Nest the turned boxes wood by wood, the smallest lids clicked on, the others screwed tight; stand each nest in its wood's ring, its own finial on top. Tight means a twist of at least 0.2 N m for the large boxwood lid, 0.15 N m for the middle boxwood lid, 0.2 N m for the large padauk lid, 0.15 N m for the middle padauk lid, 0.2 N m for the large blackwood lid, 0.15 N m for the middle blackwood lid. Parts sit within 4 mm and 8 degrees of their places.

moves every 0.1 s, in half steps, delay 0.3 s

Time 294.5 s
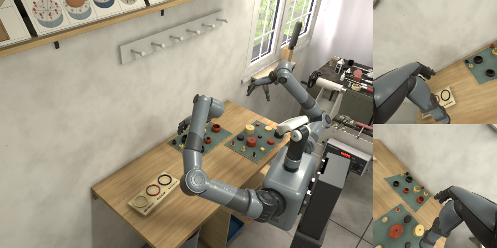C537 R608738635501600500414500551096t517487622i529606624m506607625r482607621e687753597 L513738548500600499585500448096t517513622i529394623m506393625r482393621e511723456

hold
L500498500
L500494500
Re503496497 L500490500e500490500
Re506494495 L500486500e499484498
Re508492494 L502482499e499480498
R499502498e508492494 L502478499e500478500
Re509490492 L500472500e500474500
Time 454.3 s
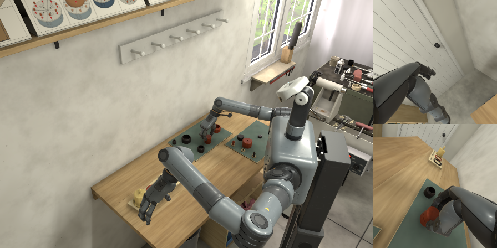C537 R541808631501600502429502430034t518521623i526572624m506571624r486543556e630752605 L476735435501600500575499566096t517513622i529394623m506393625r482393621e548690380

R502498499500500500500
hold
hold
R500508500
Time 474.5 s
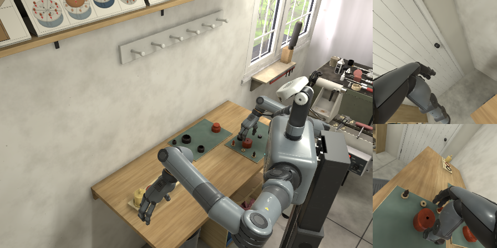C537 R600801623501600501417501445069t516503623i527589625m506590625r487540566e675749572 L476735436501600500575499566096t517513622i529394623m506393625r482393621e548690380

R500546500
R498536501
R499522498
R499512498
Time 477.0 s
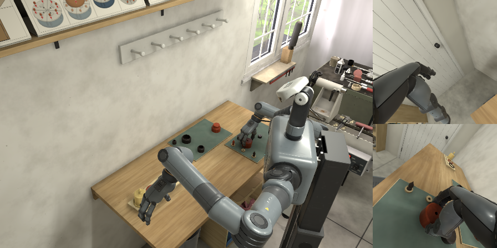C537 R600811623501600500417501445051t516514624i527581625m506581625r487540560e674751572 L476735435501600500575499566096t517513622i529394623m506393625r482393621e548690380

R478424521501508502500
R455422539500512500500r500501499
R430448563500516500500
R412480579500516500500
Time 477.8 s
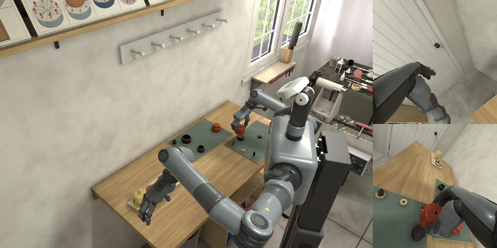C537 R586793636500600501411501454051t516514624i527581625m506581625r487542557e666750585 L476735435501600500575499566096t517513622i529394623m506393625r482393621e548690380

R425498564503512500500
R445498547503510500500
R469498525
R489498509
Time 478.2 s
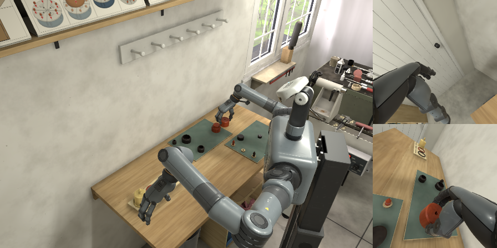C537 R565792654501600500406501466051t516514624i527581625m506581625r487542557e646749601 L476735435501600500575499566096t517513622i529394623m506393625r482393621e548690380

R498498501
R500498500501502502500
R500500500
hold
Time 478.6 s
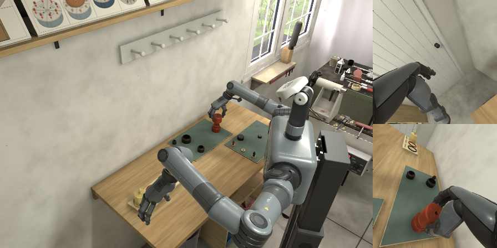C537 R557792661501600501404501471051t516514624i527581625m506581625r487542557e638748605 L476735435501600500575499566096t517513622i529394623m506393625r482393621e548690380

hold
hold
R499520498
R497538497t505538489r500501499
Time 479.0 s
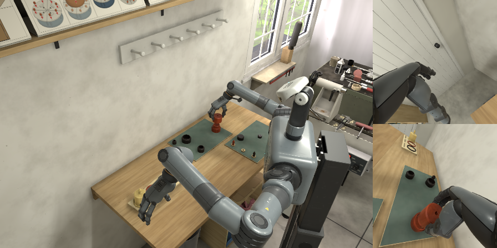C537 R557792661500600502404501472051t516514624i527581625m506581625r487542557e638748605 L476735435501600500575499566096t517513622i529394623m506393625r482393621e548690380

R499540498
R500532500
R500524500
R500518500
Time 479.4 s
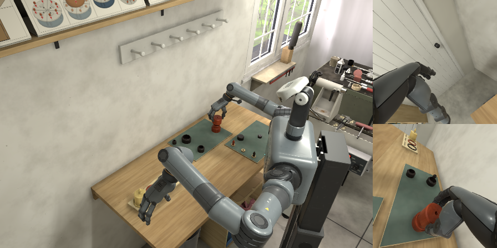C537 R557796661500600502404501471051t516514624i527581625m506581625r486543557e638750604 L476735435501600500575499566096t517513622i529394623m506393625r482393621e548690380

R499514498
R499512498
R500510500
R500510500
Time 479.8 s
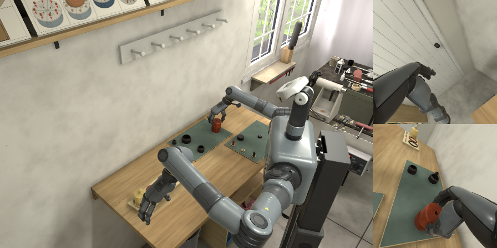C537 R556802661500600501404501472051t516514623i527581625m506581625r486543556e636751604 L476735435501600500575499566096t517513622i529394623m506393625r482393621e548690380

hold
hold
hold
R502508499499544498500
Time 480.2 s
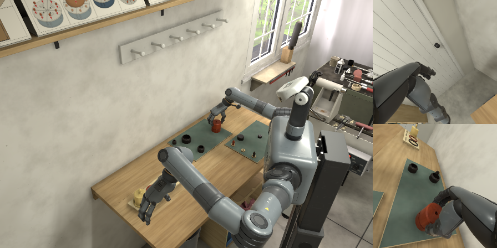C537 R556804661500600502404500472051t516513623i527581625m506581624r486543556e636752603 L476735435501600500575499566096t517513622i529394623m506393625r482393621e548690380

R502510499499590498500
R502510496500606500500
R502510496500606500500
R500510497500606500500e499560442
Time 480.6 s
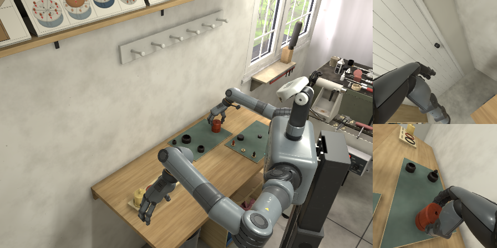C537 R556804661501600502401501484051t516513623i527580625m506580624r486543556e639753602 L476735435501600500575499566096t517513622i529394623m506393625r482393621e548690380

R499510498500610500500e465572441
R496510498500614500500
R497510500500614500500
R497508500500614500500
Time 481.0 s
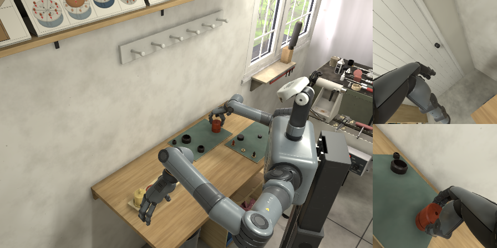C537 R556804661500600501420499559051t516513623i527581625m506581624r486543556e645762590 L476735435501600500575499566096t517513622i529394623m506393625r482393621e548690380

R496508501499614498500
R497502500499580498500e419510499
R497494500500532497500
R503492500500474497500
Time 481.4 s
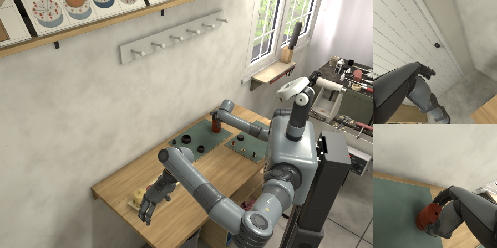C537 R556804661499600502492498600051t516513623i527581625m506581624r486543556e629775581 L476735435501600500575499566096t517513622i529394623m506393625r482393621e548690380

R504492499500422500500
R506494498500394500500e603474512
R506496498500386500500
R503496500500386500500
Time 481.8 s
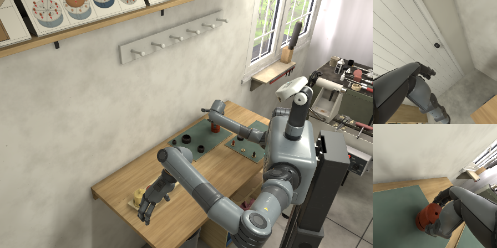C537 R555803661501600502518498598051t516513623i527581625m506580624r486543556e621776581 L476735435501600500575499566096t517513622i529394623m506393625r482393621e548690380

R501498502498386501500
R501496502500388503500
R501496502500390503500
R501494502500392503500e478446559
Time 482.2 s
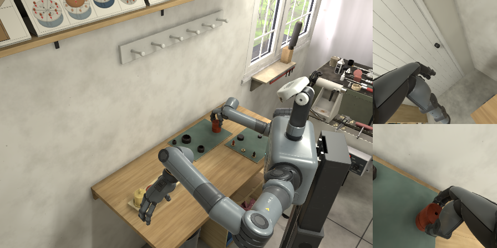C537 R556803660502600501440500580051t516513623i527581625m506580624r486543556e641768586 L476735435501600500575499566096t517513622i529394623m506393625r482393621e548690380

R501494504498392501500
R498498504500416503500
R497506503500460503500
R499512498498514501500
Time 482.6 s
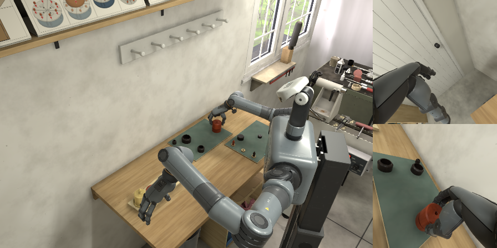C537 R557804661502600502400502499051t516513623i527581625m506580624r486543556e641752602 L476735435501600500575499566096t517513622i529394623m506393625r482393621e548690380

R501510494499568498500
R501510494499598498500e558532450
R501510494498604501500e541544443
R497510497498606501500e514556442
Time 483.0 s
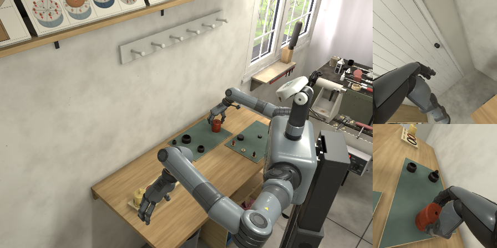C537 R556804661500600502402501478051t516513623i527580624m506580624r486543556e638751603 L476735435501600500575499566096t517513622i529394623m506393625r482393621e548690380

R497510497500608500500e482566443
R497510497500612500500t506539489i498481497
R496510498500616500500
R494510499500616500500
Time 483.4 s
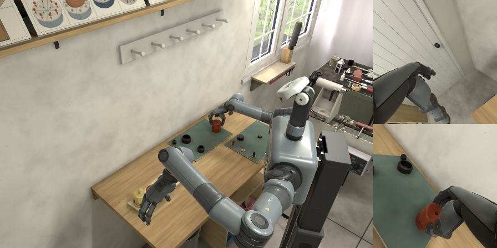C537 R556804661501600501414500551051t516513623i527580624m506580624r486543556e646760592 L476735435501600500575499566096t517513622i529394623m506393625r482393621e548690380

R494510499500614500500
R494506499500600500500
R494498499499558498500
R497492500500504497500e496496508
